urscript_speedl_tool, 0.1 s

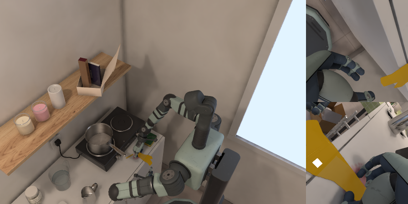R -36 1669 1075, -1 100 0, -56 0 -83, 19, tips 14 18 91, 14 60 91, 5 38 52, -8 36 47. L 49 1658 947, 24 8 97, 2 -100 8, 29, tips 13 -18 105, 20 -60 105, 5 -60 105, -9 -34 55. Camera 2466, 3 73 69, 100 -4 0

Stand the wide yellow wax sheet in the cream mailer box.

speedl(in_tool([0.015, 0.026, 0.000, -0.01, 0.08, -0.60]), a=5) # right
rq_move(244) # right
set_thumb([0.000, 0.000, 0.000]) # right
set_index([0.000, 0.000, 0.000]) # right
set_middle([0.000, 0.000, 0.000]) # right
set_ring([0.000, 0.000, 0.000]) # right
speedl(in_tool([0.000, 0.000, 0.000, 0.00, 0.00, 0.00]), a=5) # left
rq_move(161) # left
set_thumb([0.000, 0.000, 0.000]) # left
set_index([0.000, 0.000, 0.000]) # left
set_middle([0.000, 0.000, 0.000]) # left
set_ring([0.000, 0.000, 0.000]) # left
